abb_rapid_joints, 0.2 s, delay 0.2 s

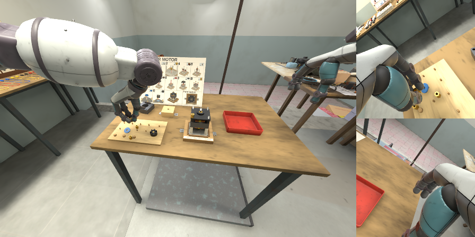R joints -13 105 64 108 83 -71 37, 727 -449 219, -1 0 -100, 100 -5 -1, 90, tips 22 3 153, 34 113 155, 9 113 154. L joints 152 43 -114 116 88 -111 154, 665 244 99, 0 1 -100, -5 -100 -1, 0, tips 21 -46 153, 34 -67 154, 9 -65 154. Torso joints 277. Base. Head 4 38. Camera 265 6 419, 79 6 -61, 7 -100 0
T_ROB_R: MoveAbsJ [-12.6,105.1,64.3,108.2,82.6,-70.6,37.0], vmax, fine, tool0;
T_ROB_R: g_MoveTo 89.8;
T_ROB_R: Set_thumb [21.6,2.9,153.3];
T_ROB_R: Set_index [33.9,113.2,154.7];
T_ROB_R: Set_middle [9.4,112.9,154.3];
T_ROB_L: MoveAbsJ [151.7,43.1,-113.8,116.3,88.1,-111.1,153.7], vmax, fine, tool0;
T_ROB_L: g_MoveTo 0.0;
T_ROB_L: Set_thumb [20.9,-46.4,152.7];
T_ROB_L: Set_index [33.9,-67.3,154.5];
T_ROB_L: Set_middle [8.5,-65.1,153.8];
Set_torso [277.2];
Set_base [0.0,0.0,0.0];
Set_head [4.3,37.9];

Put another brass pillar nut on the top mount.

T_ROB_R: MoveAbsJ [-12.6,105.1,64.3,108.2,82.6,-70.5,37.0], vmax, fine, tool0;
T_ROB_R: g_MoveTo 90.2;
T_ROB_R: Set_thumb [21.6,2.5,153.2];
T_ROB_R: Set_index [33.8,113.5,154.7];
T_ROB_R: Set_middle [9.4,113.1,154.3];
T_ROB_L: MoveAbsJ [154.6,31.3,-113.2,112.1,97.7,-110.0,159.7], vmax, fine, tool0;
T_ROB_L: Set_thumb [22.1,-54.2,150.4];
T_ROB_L: Set_index [32.6,-62.2,152.6];
T_ROB_L: Set_middle [8.3,-62.9,153.2];
Set_base [-0.1,0.0,0.0];
